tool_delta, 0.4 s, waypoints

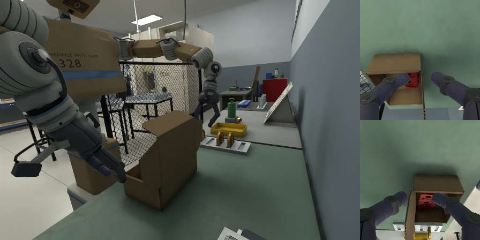R -156 186 298, 23 91 36, -85 0 53, 34, tips 0 -26 146, 0 25 147. L 91 202 663, -23 91 -36, 84 0 -54, 29, tips 0 24 146, 0 -22 146. Base. Camera 377, -2 26 97, 100 8 0

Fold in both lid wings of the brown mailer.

R488487520500500500488t500503499i500495498 L497499504500500499501t500500500i500500500 B500500500
